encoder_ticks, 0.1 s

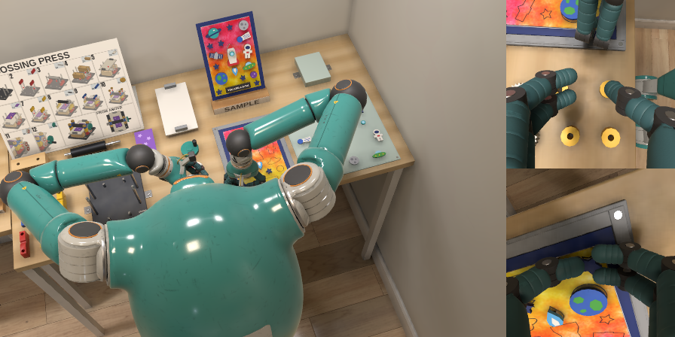R joints 77 58 -87 133 66 -76 20, 295 -147 6, 0 0 -100, 26 97 0, 6, tips 0 -14 129, 12 9 130, -12 9 131. L joints 69 49 -71 129 -114 55 -86, 309 -30 75, 1 -58 -81, -100 -1 0, 26, tips 0 22 145, 12 -21 146, -12 -22 146. Torso joints 473. Base. Camera -483 -23 1381, 52 -10 -85, -26 -96 -4
2919,2703,1056,3556,2804,1185,2272,6,0,-14,129,12,9,130,-12,9,131,2832,2602,1240,3517,750,2669,1071,26,0,22,145,12,-21,146,-12,-22,146,473,0,0,2048

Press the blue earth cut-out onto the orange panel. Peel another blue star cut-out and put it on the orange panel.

2919,2703,1056,3556,2804,1185,2272,4,0,-14,129,12,8,130,-12,8,130,2831,2602,1240,3517,750,2669,1071,27,0,22,145,12,-21,146,-12,-21,146,473,0,0,2048
